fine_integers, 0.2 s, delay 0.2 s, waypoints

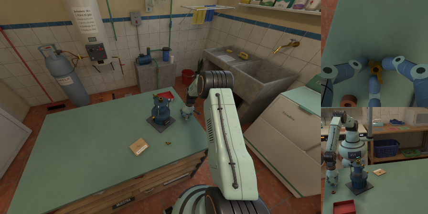R 543 -224 835, 0 0 -100, 5 100 0, 25, tips 0 -19 147, 18 11 146, -18 11 146. Base. Camera 44 182 1573, 66 -25 -71, -35 -94 0
54346,-22432,83473,-824,-31373,17,2499,0,-1945,14654,1799,1067,14647,-1807,1093,14636,0,0,0

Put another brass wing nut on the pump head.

54352,-22429,83473,-825,-31373,16,1094,0,-1146,14656,1188,676,14655,-1186,716,14643,-35,6,2
